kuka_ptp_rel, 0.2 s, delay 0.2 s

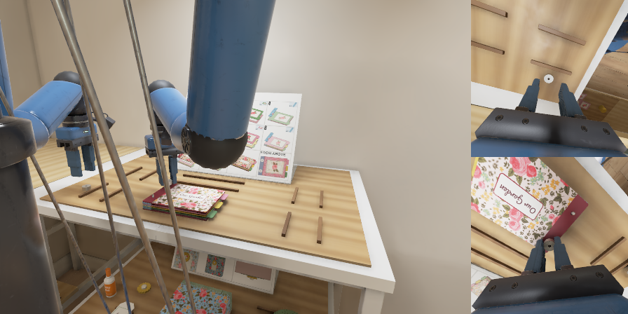R joints -46 11 94 0 -105 0, 371 88 51, 0 0 -100, -72 69 0, 21. L joints 24 -13 124 0 -110 72, 320 322 69, 0 0 -100, -99 -11 0, 40. Torso joints 714. Base. Camera -222 -291 316, 92 29 -28, 30 -95 1

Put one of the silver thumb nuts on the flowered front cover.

R: PTP_REL {A1 -0.02, A2 0.05, A3 -0.25, A4 0.00, A5 0.18, A6 0.02}
R: GRIP(16.8)
L: PTP_REL {A1 0.04, A2 0.04, A3 -0.06, A4 0.01, A5 0.01, A6 -0.03}
